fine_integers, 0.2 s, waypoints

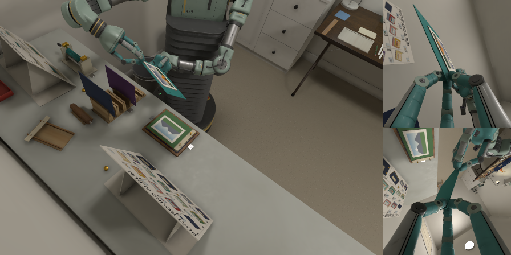R 574 -226 366, 14 82 -56, -41 56 72, 0, tips 0 -9 146, 6 5 145, -5 5 146. L 520 -168 279, 83 -9 55, -40 58 71, 0, tips 0 9 145, 5 -3 145, -5 -3 146. Base. Camera 1270 -103 968, -56 9 -82, -1 99 12
57449,-22639,36550,-4394,24884,12683,0,0,-874,14615,590,460,14465,-531,460,14624,51952,-16773,27906,5394,8694,8248,0,0,892,14522,485,-295,14524,-511,-296,14556,0,0,0

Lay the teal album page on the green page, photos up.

57460,-22673,36602,-4388,24865,12690,225,0,-1074,14515,790,560,14365,-730,560,14524,51904,-16754,27879,5390,8688,8246,3173,0,-1518,12890,-2500,1430,11746,2365,1391,11806,4,-12,1
